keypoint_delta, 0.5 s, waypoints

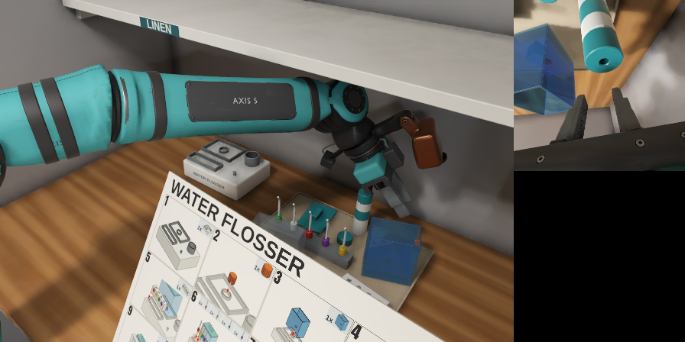R 268 484 611, 60 77 -21, 33 0 94, 34. Camera 1456, 0 56 83, 100 0 0

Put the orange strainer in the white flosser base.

R544542504418532496449533479
